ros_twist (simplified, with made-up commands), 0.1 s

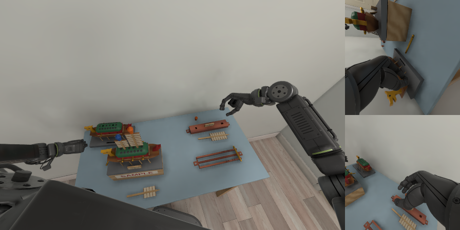R 547 -92 328, -32 38 -87, 77 64 -1, 22, tips 13 22 104, 20 57 106, 5 57 105, -8 33 56, -18 33 50. L 325 573 83, 56 29 -78, -32 94 12, 0, tips 12 -33 104, 15 -41 105, 6 -37 58, -8 -35 51, -18 -34 46. Base. Head 15 52. Camera 120 33 789, 60 15 -79, 25 -97 1

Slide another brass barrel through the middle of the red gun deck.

right_twist: {linear: {x: 0.017, y: -0.022, z: -0.011}, angular: {x: 0.02, y: 0.02, z: 0.00}}
right_gripper: {position: 0.022}
right_thumb: {thumb_x: 0.000, thumb_y: 0.000, thumb_z: 0.000}
right_index: {index_x: 0.000, index_y: 0.000, index_z: 0.000}
right_middle: {middle_x: 0.000, middle_y: 0.000, middle_z: 0.000}
right_ring: {ring_x: 0.000, ring_y: 0.000, ring_z: 0.000}
right_little: {little_x: 0.000, little_y: 0.000, little_z: 0.000}
left_twist: {linear: {x: 0.013, y: -0.018, z: 0.007}, angular: {x: 0.02, y: 0.01, z: 0.00}}
left_gripper: {position: 0.000}
left_thumb: {thumb_x: 0.000, thumb_y: 0.000, thumb_z: 0.000}
left_index: {index_x: 0.000, index_y: 0.000, index_z: 0.000}
left_middle: {middle_x: 0.000, middle_y: 0.000, middle_z: 0.000}
left_ring: {ring_x: 0.000, ring_y: 0.000, ring_z: 0.000}
left_little: {little_x: 0.000, little_y: 0.000, little_z: 0.000}
cmd_vel: {linear: {x: 0.005, y: -0.009}, angular: {z: 0.00}}
head: {pan: 0.00, tilt: 0.00}
